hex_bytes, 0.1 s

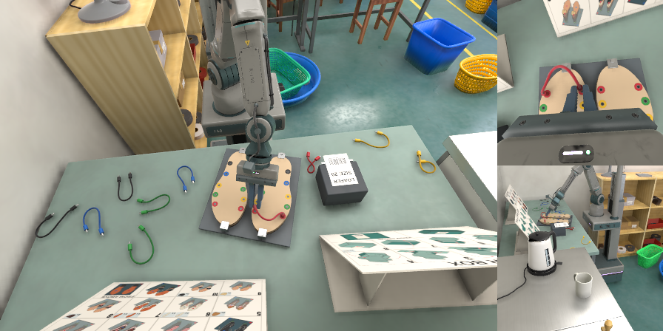R -29 642 309, -12 82 -56, -98 1 22, 10. Camera 1516, -6 82 57, 100 8 0

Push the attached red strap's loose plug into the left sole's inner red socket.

7F580B80D80581C801FF6
